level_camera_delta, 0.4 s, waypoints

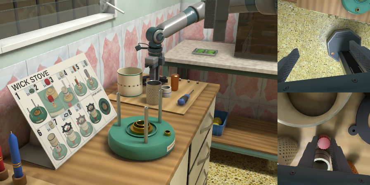R 77 565 1438, 0 100 0, 44 0 90, 31. L 170 137 712, 0 100 0, 6 0 100, 128. Base. Camera 1455, 0 38 92, 100 0 0

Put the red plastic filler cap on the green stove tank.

R500488500500500500493 L500500500 B500500500
